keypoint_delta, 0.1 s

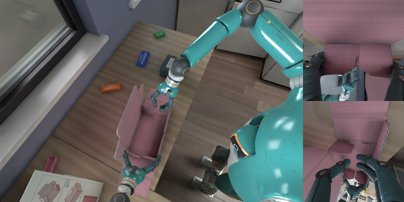R 4 723 353, -38 87 -32, 91 31 -26, 13, tips 0 -16 145, 12 14 146, -12 14 146. L -70 780 142, 28 53 80, -94 -1 34, 126, tips 0 92 135, 12 -75 146, -12 -74 145. Base. Camera 824, -4 88 47, 100 4 0

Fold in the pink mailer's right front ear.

R534489506526515499537507497t500499500i500500500m500501500 L501505500500499500500501500t500475512i500527507m500521506 B500500500
